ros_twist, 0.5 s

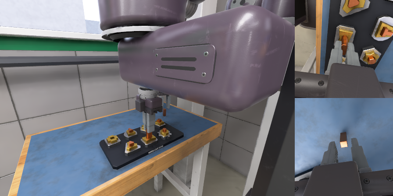R 398 -173 860, 0 0 -100, -31 -95 0, 30. L 225 61 880, -1 0 -100, 100 0 -1, 11. Base. Camera -139 320 1134, 78 -55 -29, -57 -82 -1

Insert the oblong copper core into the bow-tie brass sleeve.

right_twist: {linear: {x: 0.000, y: -0.001, z: -0.011}, angular: {x: 0.00, y: 0.00, z: 0.00}}
right_gripper: {position: 0.030}
left_twist: {linear: {x: 0.000, y: 0.001, z: -0.024}, angular: {x: 0.00, y: 0.00, z: 0.00}}
left_gripper: {position: 0.000}
cmd_vel: {linear: {x: 0.000, y: 0.000}, angular: {z: 0.000}}
